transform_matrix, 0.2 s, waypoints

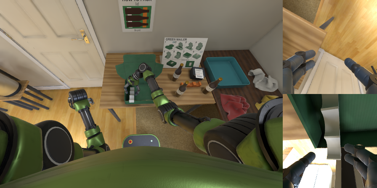R 497 80 141, -42 17 -89, -8 -98 -15, 57, tips 0 -38 145, 12 37 147, -12 37 147. L 399 418 156, 29 -3 -96, -39 91 -15, 58, tips 0 38 146, 12 -37 147, -12 -37 147. Base. Camera 96 28 912, 45 -3 -89, -4 -100 2
right matrix: 0.906 -0.080 -0.416 0.497 -0.006 -0.985 0.174 0.080 -0.424 -0.155 -0.892 0.141; gripper: 0.057; thumb: 0.000 -0.038 0.145; index: 0.012 0.037 0.147; middle: -0.012 0.037 0.147
left matrix: -0.875 -0.386 0.294 0.399 -0.412 0.911 -0.030 0.418 -0.256 -0.148 -0.955 0.156; gripper: 0.058; thumb: 0.000 0.038 0.146; index: 0.012 -0.037 0.147; middle: -0.012 -0.037 0.147
base: 0.000 0.000 0.000

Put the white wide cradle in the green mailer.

right matrix: 0.908 -0.069 -0.412 0.497 0.002 -0.985 0.171 0.081 -0.418 -0.156 -0.895 0.084; gripper: 0.058
left matrix: -0.875 -0.386 0.294 0.399 -0.412 0.911 -0.030 0.418 -0.256 -0.147 -0.955 0.155; gripper: 0.059; thumb: 0.000 0.039 0.145; index: 0.012 -0.036 0.146
